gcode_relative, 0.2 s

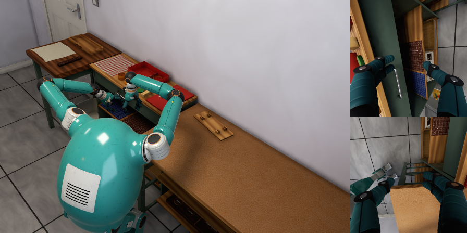R 453 113 924, 3 3 -100, 92 -40 1, 60, tips 0 -39 146, 12 38 146, -12 38 147. L 583 298 810, 52 -39 -76, -61 45 -65, 60, tips 0 39 145, 12 -38 147, -12 -38 146. Base. Camera -880 -695 2082, 74 29 -61, 40 -92 5

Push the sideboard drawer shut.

M2
